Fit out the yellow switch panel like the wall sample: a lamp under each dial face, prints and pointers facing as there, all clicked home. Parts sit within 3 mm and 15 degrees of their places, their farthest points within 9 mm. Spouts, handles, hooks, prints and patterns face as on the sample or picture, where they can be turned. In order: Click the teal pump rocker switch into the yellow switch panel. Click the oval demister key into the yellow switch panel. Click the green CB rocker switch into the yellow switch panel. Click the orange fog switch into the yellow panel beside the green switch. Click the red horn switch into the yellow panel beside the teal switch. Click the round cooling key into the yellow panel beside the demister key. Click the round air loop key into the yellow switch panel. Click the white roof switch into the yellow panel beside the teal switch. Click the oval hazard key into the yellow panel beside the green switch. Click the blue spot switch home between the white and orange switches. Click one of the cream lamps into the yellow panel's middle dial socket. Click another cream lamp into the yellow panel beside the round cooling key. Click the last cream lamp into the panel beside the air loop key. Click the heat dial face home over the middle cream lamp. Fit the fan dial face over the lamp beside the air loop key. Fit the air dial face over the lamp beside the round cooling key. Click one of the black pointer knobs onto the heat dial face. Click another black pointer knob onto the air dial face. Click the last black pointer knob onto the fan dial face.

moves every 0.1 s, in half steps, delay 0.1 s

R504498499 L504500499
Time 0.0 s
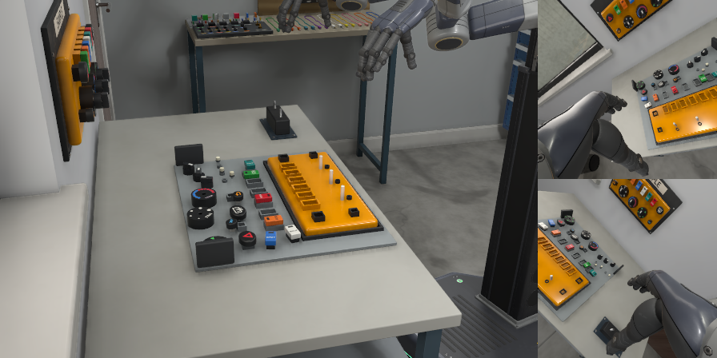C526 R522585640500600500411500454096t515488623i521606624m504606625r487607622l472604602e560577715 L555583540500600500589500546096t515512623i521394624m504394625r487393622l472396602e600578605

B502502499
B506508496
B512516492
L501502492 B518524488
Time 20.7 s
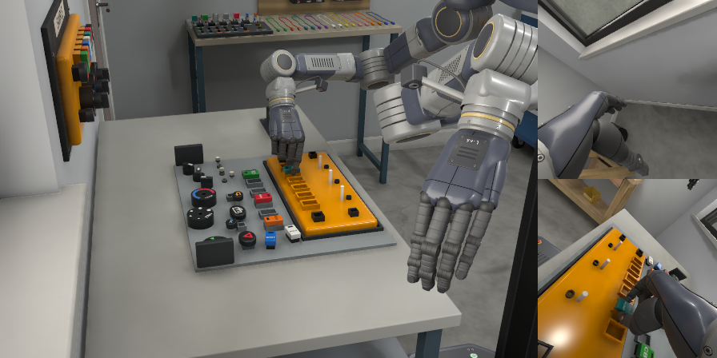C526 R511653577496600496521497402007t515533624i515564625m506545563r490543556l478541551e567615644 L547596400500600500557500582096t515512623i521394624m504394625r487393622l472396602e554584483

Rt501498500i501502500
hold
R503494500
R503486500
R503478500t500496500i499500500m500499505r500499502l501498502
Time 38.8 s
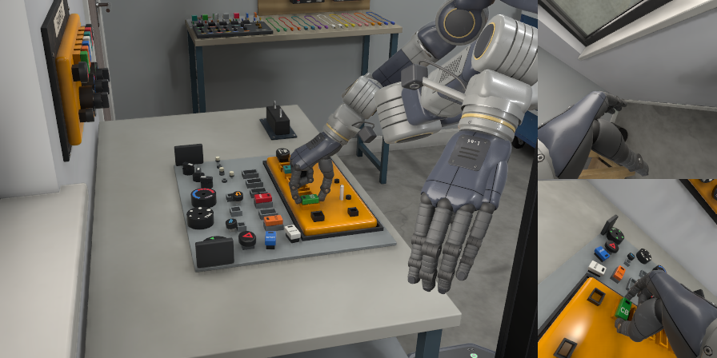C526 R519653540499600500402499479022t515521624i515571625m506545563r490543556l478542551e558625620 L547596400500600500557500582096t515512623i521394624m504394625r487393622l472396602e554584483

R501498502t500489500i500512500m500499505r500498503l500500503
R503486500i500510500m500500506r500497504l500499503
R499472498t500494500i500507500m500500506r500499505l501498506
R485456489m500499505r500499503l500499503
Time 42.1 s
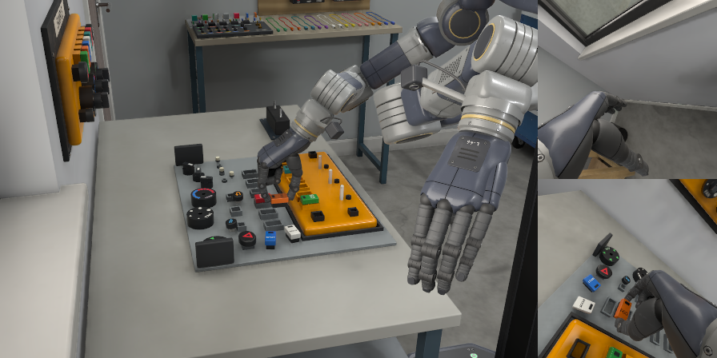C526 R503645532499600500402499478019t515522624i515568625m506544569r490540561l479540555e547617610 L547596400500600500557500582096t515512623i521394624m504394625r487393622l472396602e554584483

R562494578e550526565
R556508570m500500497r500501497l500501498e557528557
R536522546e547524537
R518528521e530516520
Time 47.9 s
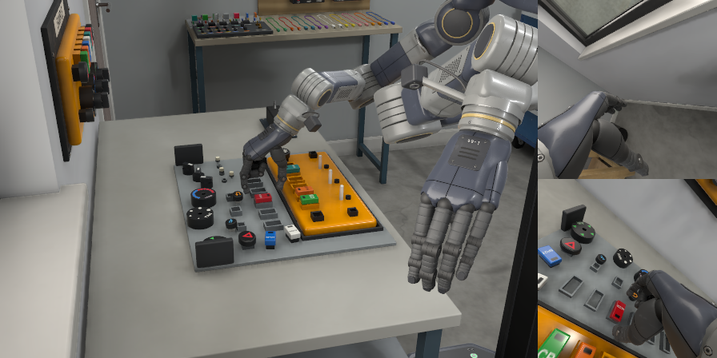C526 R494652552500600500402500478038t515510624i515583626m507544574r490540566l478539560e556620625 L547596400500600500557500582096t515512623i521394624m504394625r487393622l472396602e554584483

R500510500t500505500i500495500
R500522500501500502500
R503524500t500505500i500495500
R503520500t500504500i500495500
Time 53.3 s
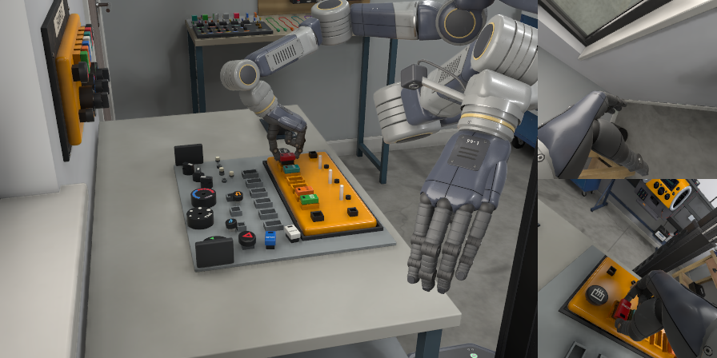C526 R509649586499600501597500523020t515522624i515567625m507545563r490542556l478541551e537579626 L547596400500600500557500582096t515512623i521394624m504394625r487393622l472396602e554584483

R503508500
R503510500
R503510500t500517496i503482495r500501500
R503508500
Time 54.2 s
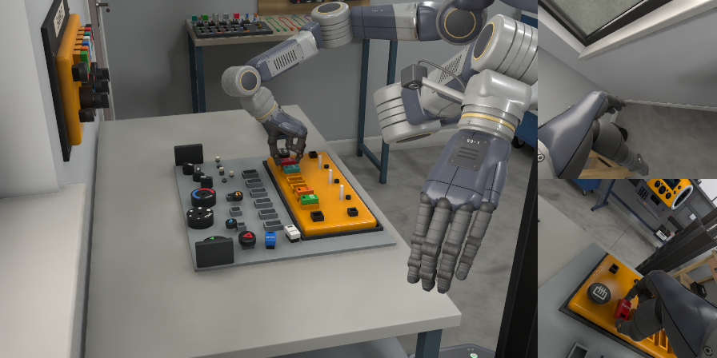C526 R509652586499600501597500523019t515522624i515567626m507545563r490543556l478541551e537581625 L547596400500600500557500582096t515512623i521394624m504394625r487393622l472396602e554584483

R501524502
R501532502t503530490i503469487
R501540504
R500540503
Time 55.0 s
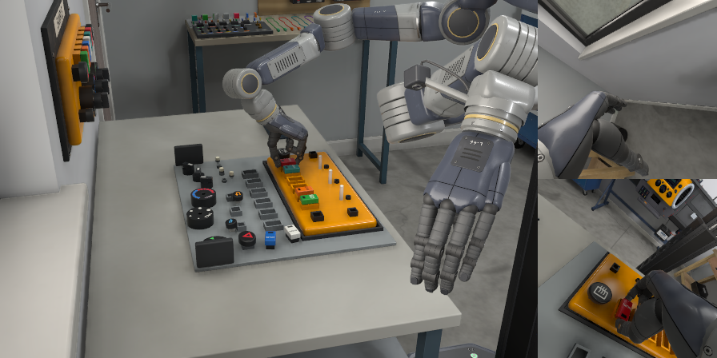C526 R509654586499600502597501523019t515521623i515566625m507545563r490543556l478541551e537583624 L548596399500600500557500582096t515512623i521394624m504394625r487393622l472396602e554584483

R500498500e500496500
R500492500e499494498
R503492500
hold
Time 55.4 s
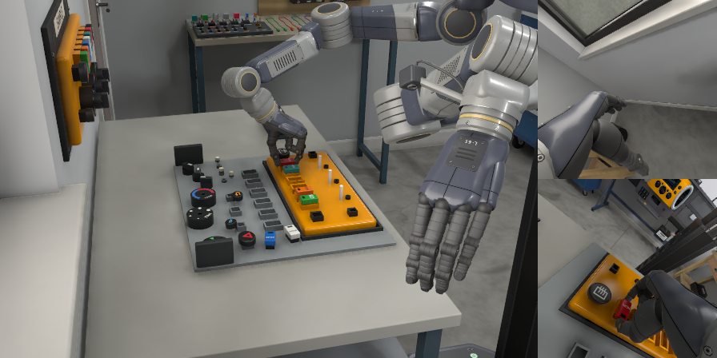C526 R509653586499600501597500523019t514521624i515566625m507545563r490543556l478541551e537581625 L547596400500600500557500582096t515512623i521394624m504394625r487393622l472396602e554584483

hold
hold
hold
hold
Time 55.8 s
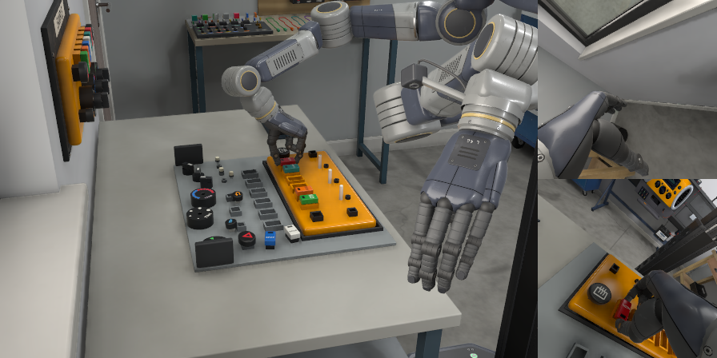C526 R509652586499600501597500523019t514521624i515566625m507545563r490543556l478541551e537581625 L547596400500600500557500582096t515512623i521394624m504394625r487393622l472396602e554584483

R502502499t502519496i503481494
R502504499t500503499i500497499
R503502500t500499500i500501500
Rt500498500i500502500
Rt500497500i500503500
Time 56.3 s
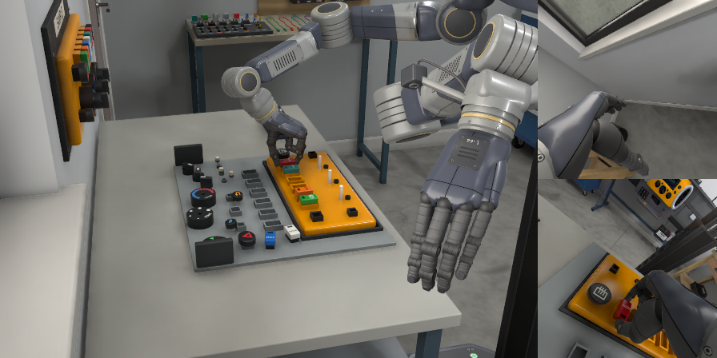C526 R509653586499600501597500523022t514519624i515567625m507545563r490543556l478541551e537581625 L547596400500600500557500582096t515512623i521394624m504394625r487393622l472396602e554584483

R503498500t500495500i500508500m500500502r500499501l500499501
R503486500t501496500i500508500m500499506r500500503
R499472496500504500500t501500500m500498507r500500504l501498505
R492458479500516500500m499499507r500499503l501499504
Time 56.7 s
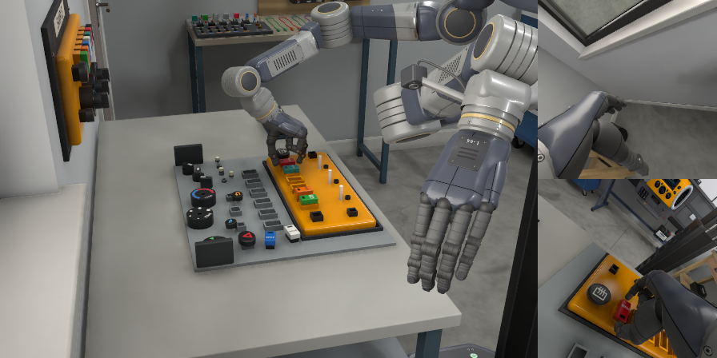C526 R509652586499600501597500523030t514515624i515575625m507544565r490542557l478541552e537581625 L547596400500600500557500582096t515512623i521394624m504394625r487393622l472396602e554584483

R481452457500532500500m499500505r500497504
R469464434498550501500t500501501m500500504r500498504l500500502e483496456
R460484418498560501500m500500502r500499505e479502441
R458496412500566500500r500500502l500500502e481508437
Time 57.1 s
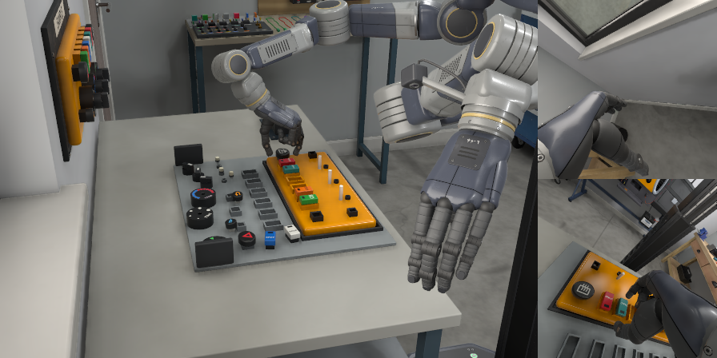C526 R504643577499600501600501499029t515516624i515577625m506543573r490540563l478539556e535579620 L547596400500600500557500582096t515512623i521394624m504394625r487393622l472396602e554584483

R458498412498568501500r500500502
R458498412498566501500l501500502
R459500414498566501500
R458500412498568501500
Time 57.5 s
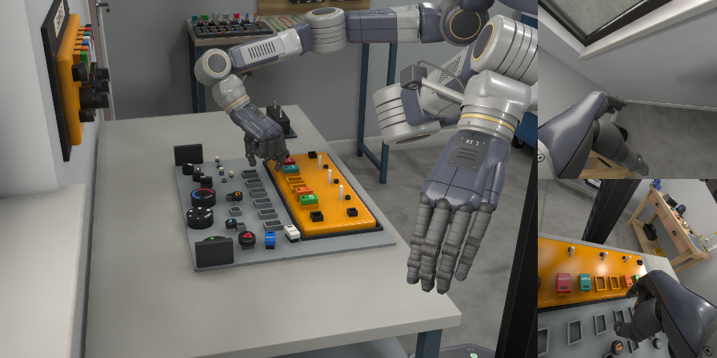C526 R494642557500600501587500451028t515517625i515577625m506543574r490540566l478539558e532581608 L547596400500600500557500582096t515512623i521394624m504394625r487393622l472396602e554584483

R458500412498568501500l500500501e499506461
R458504412498566501500e498502460
R459510414500564503500e499504461
R464528427500556503500
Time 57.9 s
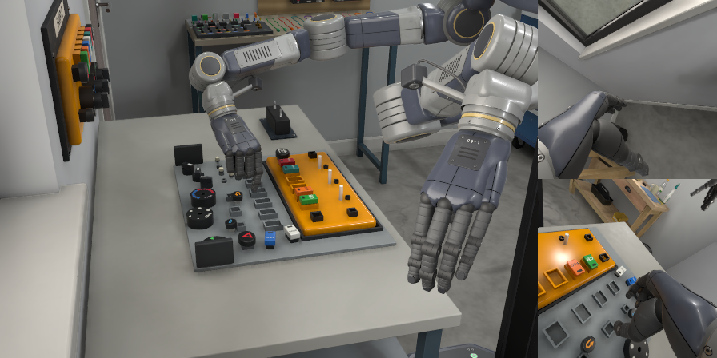C526 R485643537501600501551500414028t515517625i515577625m506543574r490540566l479539559e531582599 L547596400500600500557500582096t515512623i521394624m504394625r487393622l472396602e554584483

R473544446498544501500
R486544471498526501500
R497534490500510503500
R502518499
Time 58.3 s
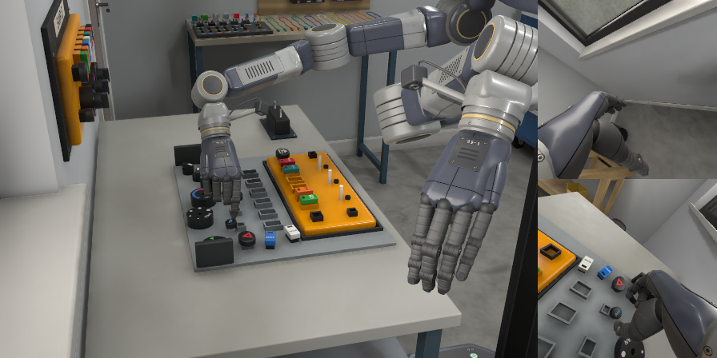C526 R478650525502600500520500402028t515517625i515577625m506543574r490540566l478539560e532586592 L547596400500600500557500582096t515512623i521394624m504394625r487393622l472396602e554584483

hold
hold
hold
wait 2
R504498505
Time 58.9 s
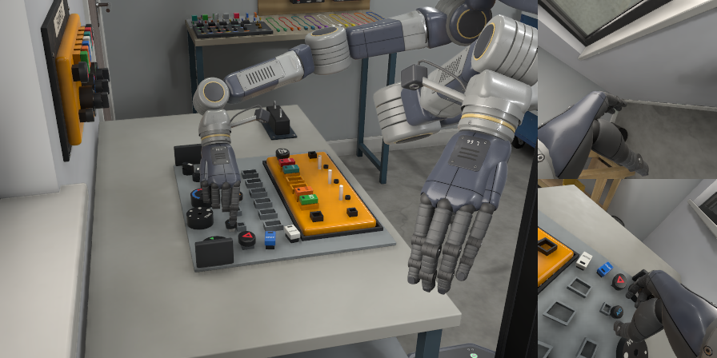C526 R478653524500600500520500402028t515517625i515577625m506543574r490540566l478539560e532588591 L547596400500600500557500582096t515512623i521394624m504394625r487393622l472396602e554584483

hold
hold
hold
R504510502500498500500t500505500i500495500
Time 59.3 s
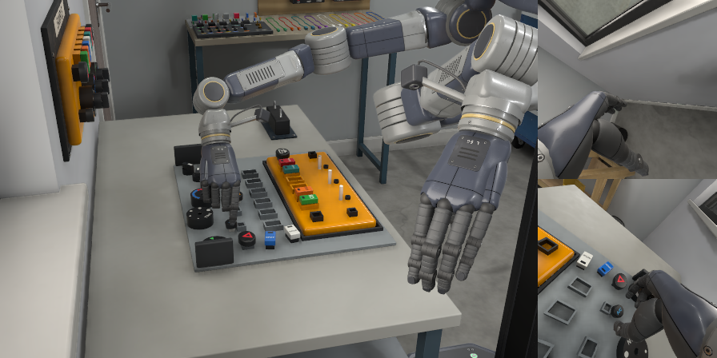C526 R478653525500600500520500402028t515517625i515577625m506543574r490540566l478539560e532588591 L547596400500600500557500582096t515512623i521394624m504394625r487393622l472396602e554584483

R504522502498496501500
R504524502t500505500i500495500
R502520503t500505500i500496500
R504510502t500505500i500495500
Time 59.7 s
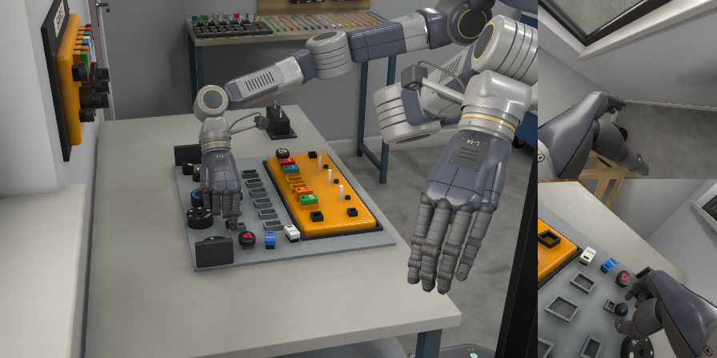C526 R478657525500600499521499402021t515522625i515572625m506543574r490540566l478539560e532590589 L547596400500600500557500582096t515512623i521394624m504394625r487393622l472396602e554584483

R504502502t500505500
Rt500505500i500495500
Rt500505500i500495500
Rt500505500i500495500
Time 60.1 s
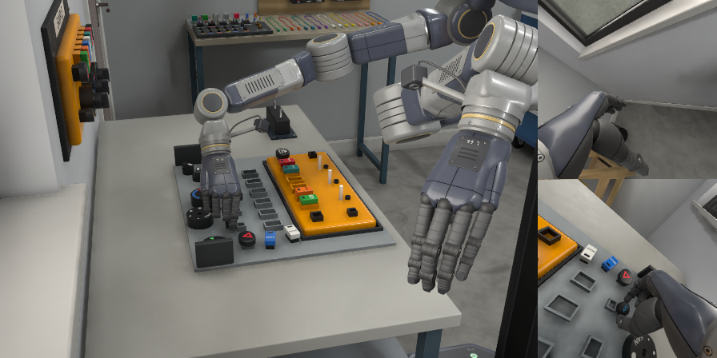C526 R478658525500600499521499402012t515528625i515567625m506543574r490540566l478539560e533591588 L547596400500600500557500582096t515512623i521394624m504394625r487393622l472396602e554584483

Rt500505500i500495500
Rt500504499i500496499
R504496502t501510497i502491497m500500498r500500498l500500498
R504484502t501515495i502485495m500500497r500500497l501500497
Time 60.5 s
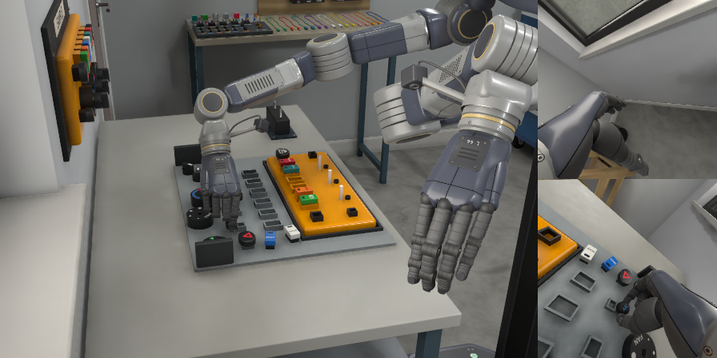C526 R478658525500600499521499402009t515530625i515564626m506543574r490540566l478539560e533591588 L547596400500600500557500582096t515512623i521394624m504394625r487393622l472396602e554584483

R506468505500504500500t501516494i502485495m500500497r500500497
R512456516500514500500t501516495i502484495m500500497r500500497l501501497e493476562
R517452527500524500500m500500497r500500497
R522452533500530500500m500500497r500500497l500500498
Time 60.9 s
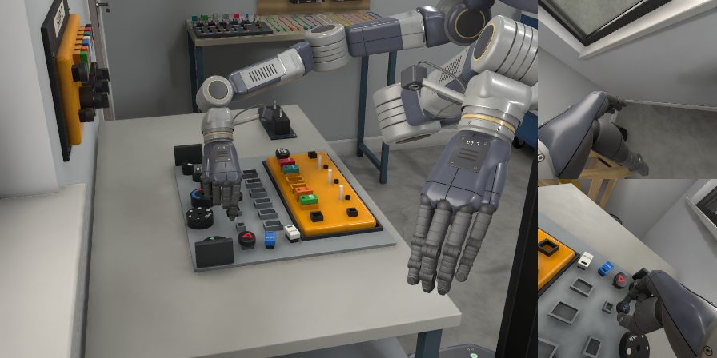C526 R479651527500600500514500401007t515531624i515564625m506543570r490540562l479540556e532587596 L547596399500600500557500582096t515512623i521394624m504394625r487393622l472396602e554584483

R526462543500540500500m500500497r500500497l500500498
R532474551500552500500
R539482556500558500500m500500497r500501497l500501498e528450599
R541488559499560498500e527428582
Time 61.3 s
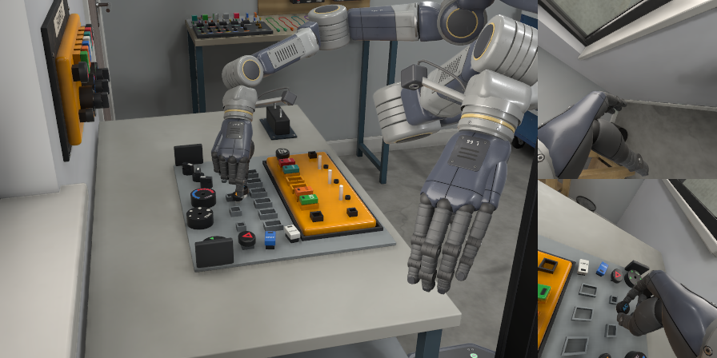C526 R484644537499600500480500402007t515531624i515564625m506543566r490540559l479540553e535581619 L547596400500600500557500582096t515512623i521394624m504394625r487393622l472396602e554584483

R542496561499562498500e528410559
R539498553499558498500m500501498r500501499l500501499e523400528
R535498548499552498500e520414510
R534500547500550497500e521452515
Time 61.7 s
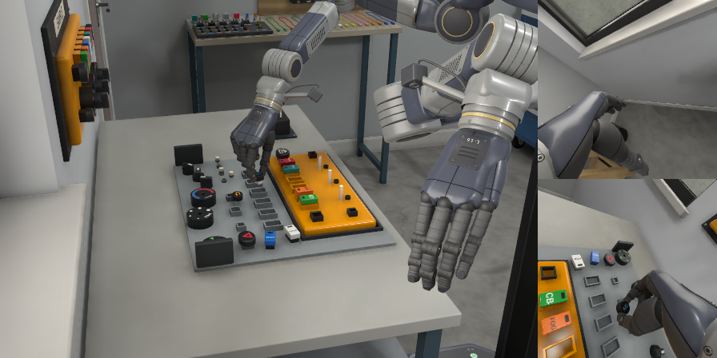C526 R493643550499600500439500420008t515531624i515564625m506544564r490541557l478542552e541561633 L547596400500600500557500582096t515512623i521394624m504394625r487393622l472396602e554584483

R533498548500552497500m500501499r499501499e521482525
R532500551499554498500
R533498555500558500500
R539500563500566500500
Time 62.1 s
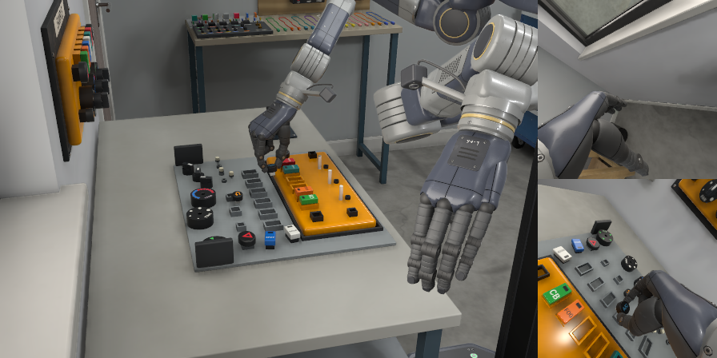C526 R500643561500600500413501451008t515531624i515564625m506545562r490542556l478542551e546555639 L547596400500600500557500582096t515512623i521394624m504394625r487393622l472396602e554584483

R542498568500572500500e518524529
R542498571500574500500e513518518
R543500573500576500500e507518510
R546500573502576499500e504516509
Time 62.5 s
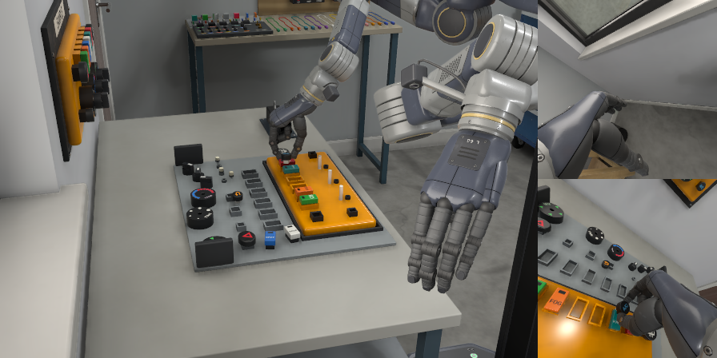C526 R509643576500600499400500503008t515531624i515564625m506545562r490542556l478542551e551560646 L547596400500600500557500582096t515512623i521394624m504394625r487393622l472396602e554584483

R546502573502576499500e502518506
R544502574502576499500e503518508
R546502573500574497500e506520505
R545508569500570497500e508524507
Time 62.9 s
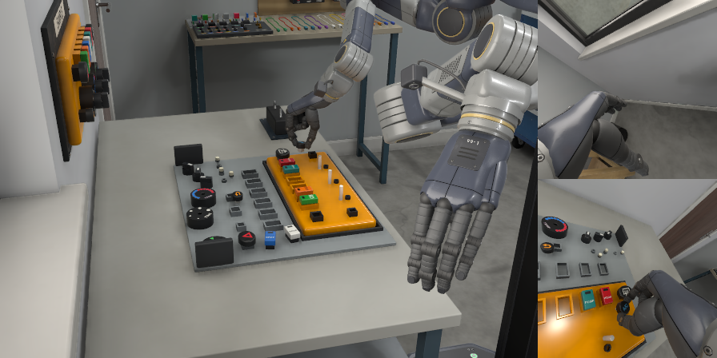C526 R518643593499600499418500557008t515531624i515564625m506545562r490542556l478542551e553563649 L547596400500600500557500582096t515512623i521394624m504394625r487393622l472396602e554584483

R538514559503560498500
R524524537503540498500
R512526516500520497500
R505514506
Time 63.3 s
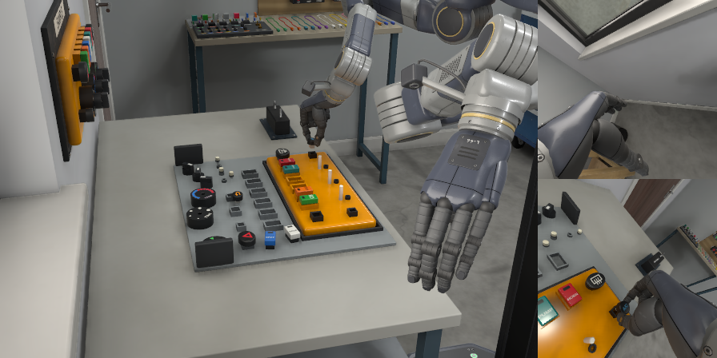C526 R525647603500600500445500583008t515531624i515564625m506545562r490542556l478542551e555569651 L547596400500600500557500582096t515512623i521394624m504394625r487393622l472396602e554584483

R504504502
hold
hold
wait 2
R499498498
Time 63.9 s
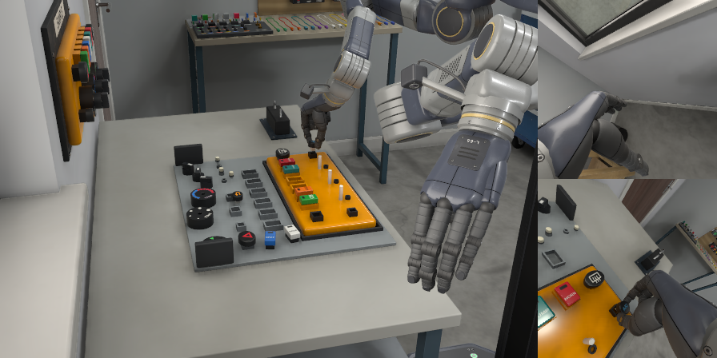C526 R525648604500600500446500584008t515531624i515564625m506545562r490542556l478542551e555570652 L547596400500600500557500582096t515512623i521394624m504394625r487393622l472396602e554584483

hold
R500500497
R502500499
hold
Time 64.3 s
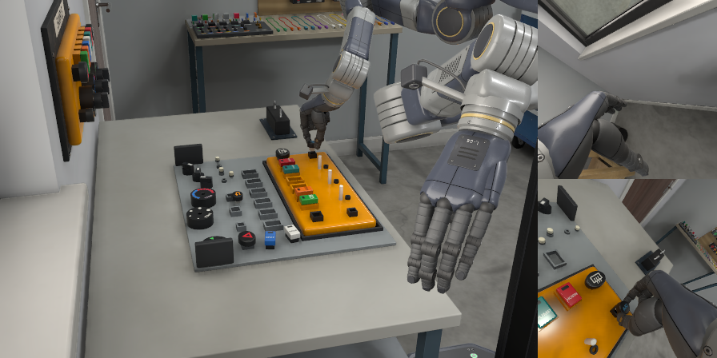C526 R525648603501600500446500584008t515531624i515564625m506545562r490542556l478542551e555571651 L547596400500600500557500582096t515512623i521394624m504394625r487393622l472396602e554584483

hold
R502500499506502495500
R500504497512504486500
R500508497511504487500
R500508500505502494500
